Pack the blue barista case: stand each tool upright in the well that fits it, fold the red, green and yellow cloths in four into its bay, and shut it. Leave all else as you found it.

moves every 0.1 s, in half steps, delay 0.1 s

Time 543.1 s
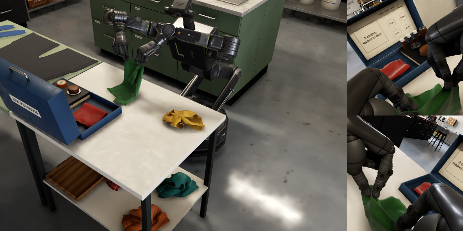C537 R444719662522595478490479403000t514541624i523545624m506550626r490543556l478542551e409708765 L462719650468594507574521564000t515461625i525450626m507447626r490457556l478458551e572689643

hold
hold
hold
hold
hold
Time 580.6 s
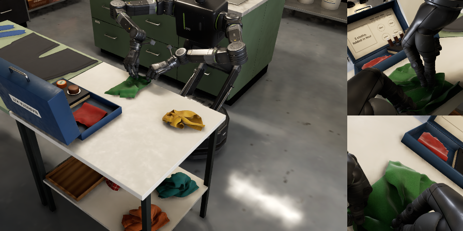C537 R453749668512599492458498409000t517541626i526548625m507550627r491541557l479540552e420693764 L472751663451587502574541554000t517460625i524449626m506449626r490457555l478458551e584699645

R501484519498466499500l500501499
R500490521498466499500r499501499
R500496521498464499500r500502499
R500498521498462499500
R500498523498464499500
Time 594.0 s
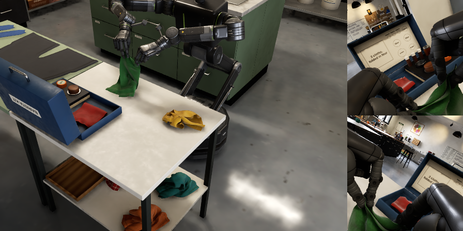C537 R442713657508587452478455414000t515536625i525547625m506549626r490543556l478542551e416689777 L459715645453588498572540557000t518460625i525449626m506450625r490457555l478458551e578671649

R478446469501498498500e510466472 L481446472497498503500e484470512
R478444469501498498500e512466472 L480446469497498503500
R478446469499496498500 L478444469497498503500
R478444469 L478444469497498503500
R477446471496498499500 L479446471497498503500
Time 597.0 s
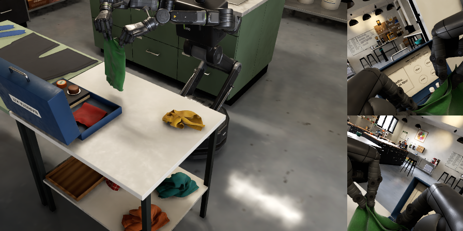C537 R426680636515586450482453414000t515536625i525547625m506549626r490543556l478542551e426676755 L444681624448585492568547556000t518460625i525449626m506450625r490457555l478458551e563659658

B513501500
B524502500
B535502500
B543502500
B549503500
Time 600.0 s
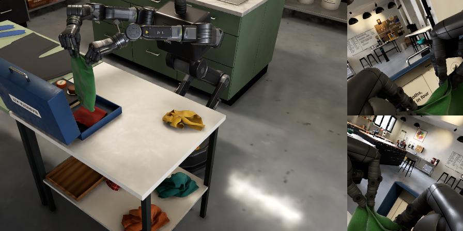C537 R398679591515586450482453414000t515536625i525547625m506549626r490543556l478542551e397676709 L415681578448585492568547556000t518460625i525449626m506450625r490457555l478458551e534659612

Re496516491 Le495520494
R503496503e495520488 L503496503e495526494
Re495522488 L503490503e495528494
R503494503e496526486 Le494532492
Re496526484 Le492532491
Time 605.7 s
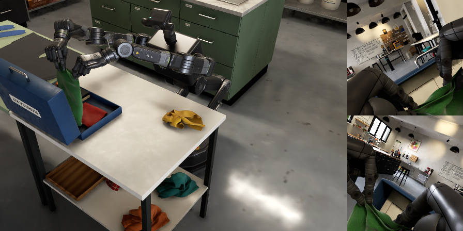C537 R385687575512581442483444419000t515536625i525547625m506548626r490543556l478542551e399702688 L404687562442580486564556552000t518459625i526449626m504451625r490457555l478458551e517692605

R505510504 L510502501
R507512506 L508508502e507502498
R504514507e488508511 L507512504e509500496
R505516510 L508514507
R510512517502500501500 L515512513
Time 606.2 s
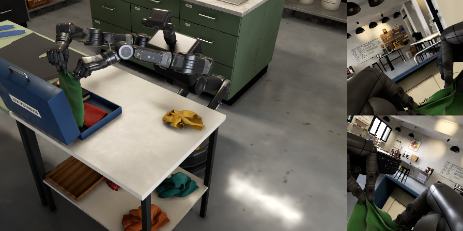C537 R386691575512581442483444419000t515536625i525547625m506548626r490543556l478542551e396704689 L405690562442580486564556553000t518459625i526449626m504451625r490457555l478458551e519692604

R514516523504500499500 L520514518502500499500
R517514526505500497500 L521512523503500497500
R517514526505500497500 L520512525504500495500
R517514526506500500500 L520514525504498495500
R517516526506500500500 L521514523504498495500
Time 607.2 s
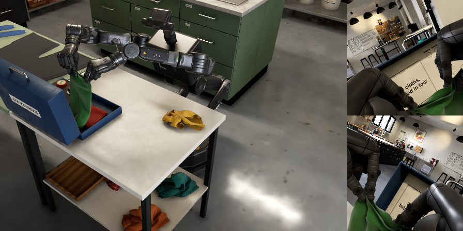C537 R394700586514585450482452414000t515536625i526548625m506549626r490543556l478542551e388707701 L413699573448585491568548556000t518459625i526449626m504451625r490457555l478458551e531690601

R517528526511500497500 L520526525507500492500
R519526526511500497500e493502517 L522526525507500492500
R519526526509500498500e493498519 L522528523507500492500
R519526526511500499500e494502515 L522528525507500492500
R517528526511500499500e493510510 L522528525507500492500
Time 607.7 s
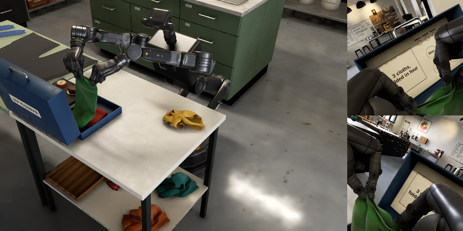C537 R398708592515589456481459411000t515537625i526548625m506549626r490543556l478542551e386707706 L417707579454588496571540558000t518459625i526449626m504451625r490457555l478458551e535688601

R517526526511498497500e494506513 L520524525506500493500
R517526526509498496500 L522526525507498492500
R519526526509500498500 L522526525507498492500
R519530526511500499500 L521528523507500492500
R517528526511500499500 L521528523507500492500
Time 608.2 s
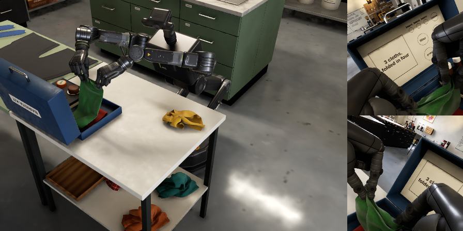C537 R403715599517592464480467407000t515537625i526548625m506549626r490543556l478542551e384708710 L422714585459591501573532560000t518458625i526449626m504451625r490457555l478458551e538688601

R518526524511500497500 L520528525505500491500
R517526526511500499500 L522526525504500493500
R517526526511500499500 L520526525506500493500
R517526526509500498500 L520526525507500492500
R517526526509500496500 L521526523507500492500
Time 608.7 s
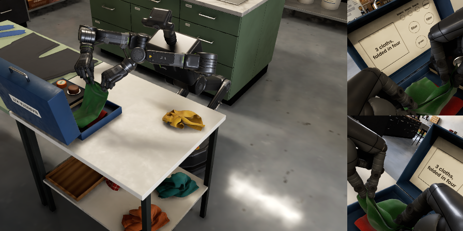C537 R407722605519594472480476405000t515537625i526548625m506549626r490543556l478542551e383710713 L426722591465594505575524561000t518458625i526449626m504451625r490457555l478458551e541689600

R519522526509500496500 L522522525507500492500e506496502
R519516526511500499500 L522516525506500493500
R519510526509500498500 L523512528504500493500
R519510526509498498500 L522514525504498493500
R519512526509498498500 L522514525504498493500
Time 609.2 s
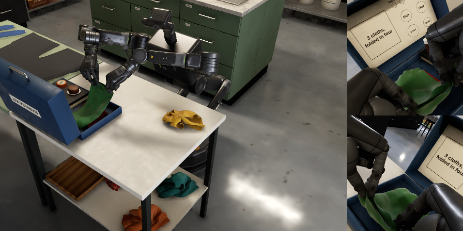C537 R412727611521596479479483404000t515537625i526548625m506549626r490543556l478542551e382710715 L431727598471595510577517562000t518458625i526449626m504451625r490457555l478458551e543688600

R519512526509500498500 L520512525504500493500
R517508521506500500500 L519510520504500493500
R512504516504500499500e500494508 L514506515504500495500
R505502510 L510504509
hold
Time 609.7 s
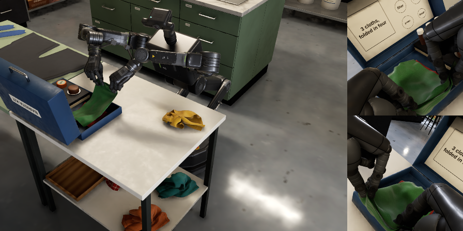C537 R416730616522596484480489403000t515537625i526548625m506549626r490543556l478542551e382710717 L434730603476596513577511563000t518458625i526449626m504451625r490457555l478458551e544688600

R501498502502500501500
hold
hold
hold
R495494496 L498494493500500500500
R489490488499502502500 L492490483
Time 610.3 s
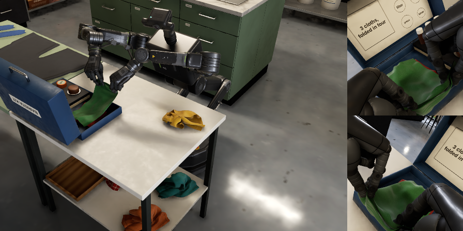C537 R416731616522597485479490403000t515537625i526548625m506549626r490543556l478542551e382710718 L435730603476596514577511563000t518458625i526449626m504451625r490457555l478458551e545688600

R482486476 L485486473499502502500
R476482468498504501500 L478484467501504502500
R473480465498504501500 L475482464501504502500e478510498
R471480464497504503500 L476482462499502504500
R473480465497504503500 L476482462499502504500
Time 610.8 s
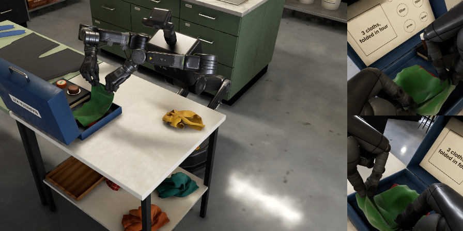C537 R411728609521597484477489403000t515537625i526548625m506549626r490543556l478542551e383709713 L430728596475596515578511561000t518458625i526449626m504451625r490457555l478458551e541690599

R473478465497506503500e514486475 L475480464499504504500
R472478467498506501500 L475480464499504502500
R472482467498504501500 L475482464501502502500
R477500471499504502500 L480500467501502502500
R481516474 L483518472
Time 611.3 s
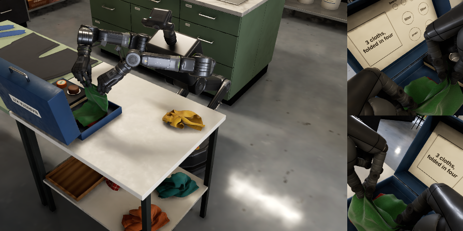C537 R404723600519596481474487404000t515537625i526548625m506549626r490543556l478542551e386707706 L423723587473595516580513559000t518458625i526449626m504451625r490457555l478458551e534693599

R484524477501504502500 L486524475502502501500
R483526479 L486526477
R483526479502504501500 L486526477
R483526479 L486526477501500498500
R483526479502502501500 L486526477502502499500
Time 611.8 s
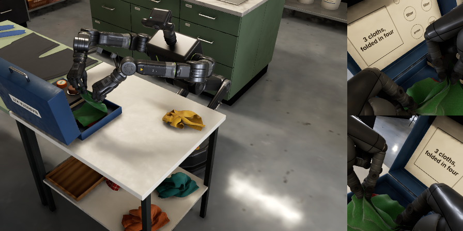C537 R399730594517597482471488405000t515537625i526548625m506549626r490543556l478542551e388709701 L418729580472595518581513558000t518458625i526449626m504451625r490457555l478458551e529699597

R483526479503502503500 L486526477
R483528479503504503500 L486528477502502499500e473524500
R485526479 L486526477e470518504
R483526479502504501500 L486526477e470524502
R483524479 L486524477502500501500
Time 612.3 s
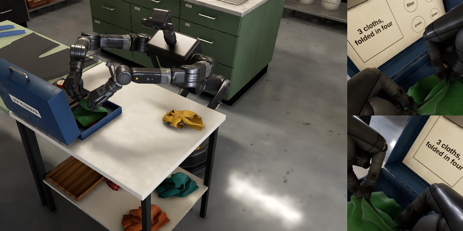C537 R395737587516597484469490405000t515537625i526548625m506549626r490543556l478542551e390713695 L414737574474594520582510557000t518458625i526449626m504451625r490457555l478458551e523704597

R483526479502502501500 L486526477
R483526479502502501500 L486524477502502499500
R488520484502504501500 L489520482
R491514489 L493516488
hold
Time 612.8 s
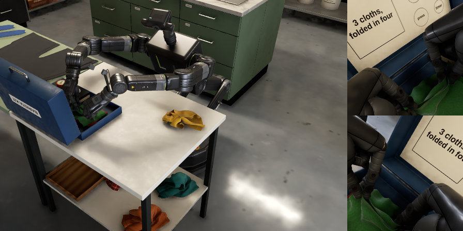C537 R390744582516598486467492406000t515537625i526548625m506549626r490543556l478542551e392716689 L409744568475594522582508556000t518458625i526449626m504451625r490457555l478458551e516711597

R500500500499500502500
hold
hold
hold
R499502502 L501502498
R498506499 L501506498
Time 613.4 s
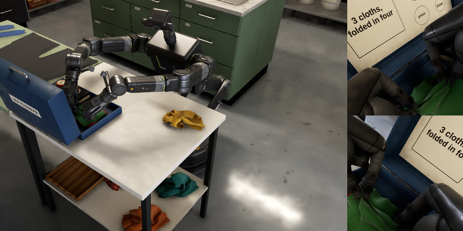C537 R390745581515598485466491406000t515537625i526548625m506549626r490543556l478542551e393716688 L409745568475594522582509556000t518458625i526449626m504451625r490457555l478458551e515711597

R498510499 L499508498
R498508499 L501508498
R498508501 L501508498
R499508502 L501506498
Re504500495 L501504498
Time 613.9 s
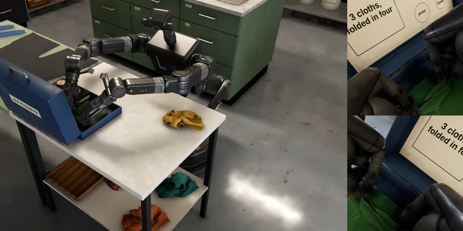C537 R389747580515598485466491406000t515537625i526548625m506549626r490543556l478542551e393718688 L408747567475594522582509556000t518458625i526449626m504451625r490457555l478458551e514713597

hold
hold
R499500502
hold
hold
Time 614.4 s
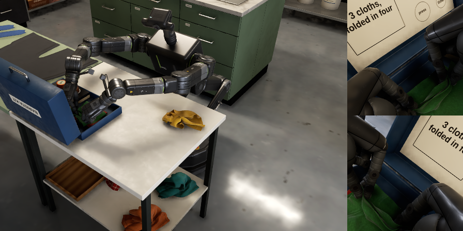C537 R389748580515598485466491406000t515537625i526548625m506549626r490543556l478542551e393717688 L408748566475594522582509556000t518458625i526449626m504451625r490457555l478458551e513714598

hold
R499500502t502522492i496493497m499491495r500500501l500500501 L502498499t499481492i495511496m501507496r500501501l500500501
R498502499t501508496i498504500m500503498r500499504l501499503 L501500496t498496497i499497500m501496499r500501502l501502504
R497502497t500494499i499514501m501516500r500498508l501498507 L499502496t497511499i500488500m502485500r500504506l501503507
R497500497t500489499i500519501m501518499 L499500496t497516499i498485499m502482500r500502509l500501504
R499498498t499486500i500517499m500515500r500499505 L499498498t497518500i498485498m502485500r500501507l500500502
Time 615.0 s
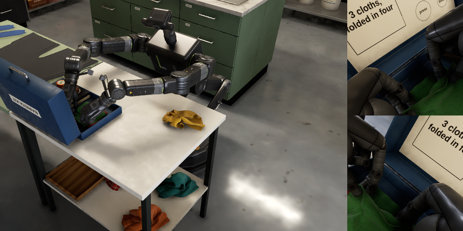C537 R388749579515598486466491406006t516536624i524556627m506558625r490541562l479540556e393717687 L407749565475594522582509556006t517462624i525442626m505442625r490460560l479461556e513714598

R499496498t500493500i499509499m500506500r500500502l500500502 L498496499t498513500i498493499m501494500l500500502
R499496498i499502499r500500502 L498496499t499504500r500500502
R499498496 L498496499t500499501i500501501r500500501
R499498496i500499500 L498498499t501493500i500500501m500501500l501500501
R499498498 L499498498t502486497i500503499m500504498r500500497l501500499
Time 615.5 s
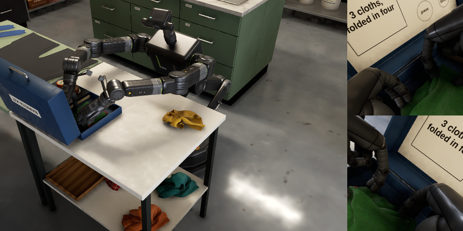C537 R387749578515598485466491406027t515526624i523568625m506568625r490540566l478539559e394718686 L406748564475594522582509556029t514476624i523432625m507432625r490460566l478461558e511715599

R499498496t500503500m500498500 L499498496t502480495i499507498m499508498l501500497
R497498495t500508499i500498500m500496499r500500498l501500498 L497498495t501489497i500505499m499505499r500500497
R496498493t500510498i500496499m500495498r500500497 L496498493t499511503i501498501m500496502r500500502l500500502
R492498491t500506499m500497499r500500497l501500497 L494498492r500500502l500500502
R495498490t500501500r500500497 L493496490r500500502
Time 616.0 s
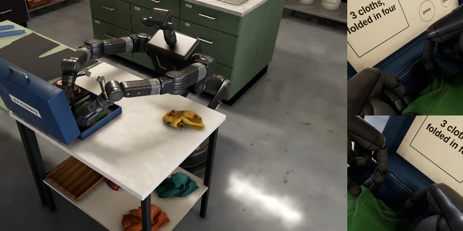C537 R386749576515598486466491406015t515534623i524565625m506563624r490540564l479539557e396718684 L405748562475594522582509556016t516466623i524435625m506435624r490460564l479461558e507716600

R495496490t500498501i500500501m500500501r500500497l500500498 L494498492r500500501l500500502
R495496490t500497501l500501498 L495498490i500499500
R495496490r500501499l500501499 L496498493l500500501
R495498494t500499500m500499500r500501501l500500501 L497498495
R497498497 L501498498e445510546
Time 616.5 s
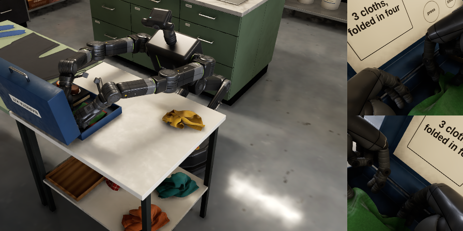C537 R384749573515598486466491406017t515532624i524564625m506563625r490541561l479540555e400718679 L402748559475594522582509556026t515474625i524433625m506433625r490460566l479461560e498717606

Rr500500502l500499502 L503498503e458508536
Le480506517
Rl501500502
Rr500500501
Rt500499501
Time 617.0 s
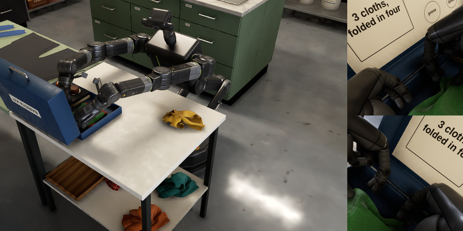C537 R383748572515598485466491406017t515531624i524564625m506562625r490541563l479540557e401718678 L402748558475594522582509556027t515474625i524433625m506433625r490460566l479461560e491718613

Rm500501501
Rr500500501
Rt500501500i500499500m500499500
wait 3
R503492505 L508492507
R505484506 L508486509
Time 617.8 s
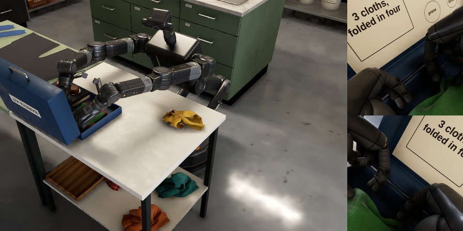C537 R383749572515598485466491406016t515531625i524563625m506562625r490541565l479540558e401719678 L402748558475594522582509556027t515474625i524433625m506433625r490460566l479461560e491718613

R505472506 L509478511e517494484
R505468506t500501500 L509484511e521496477
R505476504t500495500i500504500m500506500r500499501l500499501 L511490505e513500483
Le496504499
Rm500504500l500500501
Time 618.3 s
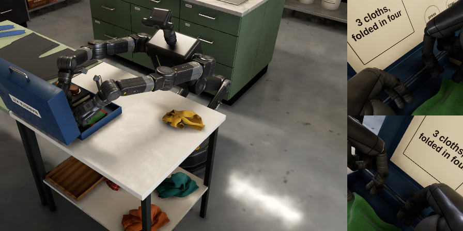C537 R384743573515598485466491406021t515529625i524565625m506565625r490540565l479539559e402716678 L403745559475594522582509556027t515474625i524433625m506433625r490460566l479461560e494716610

Rr500500501
hold
hold
R506484508498500501500 L509484511499500502500
R509470513495500503500 L516470517496500505500
R512452524493500504500 L527452522494500507500e583474443
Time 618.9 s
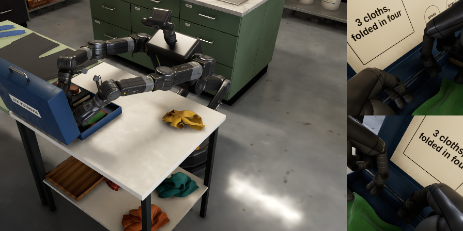C537 R384743573515598485466491406026t515526624i524567625m506567625r490540566l479539559e402716678 L402745559475594522582509556027t515474625i524433625m506433625r490460566l479461560e495716609

R518446532492498506500e472478538 L533444528492502506500e573462463
R518442539492498506500 L532442534488502505500e564462475
R519440541491498508500 L531438536486502504500e561466484
R519446543491498508500 L534444535484502504500e551468488
R517446540491496508500 L533444530484502504500e543464494
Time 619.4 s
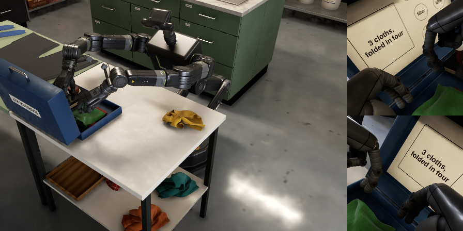C537 R387730580510597478468482407026t515526624i524567625m506567625r490540566l479539559e394709690 L409731565470595514582518554027t515474625i524433625m506433625r490460566l479461560e516707598

R515454536493498504500 L528452527489502503500
R513466527495498503500 L521464521493500502500
R506484514 L512482510
L505492504498500499500
L501498502
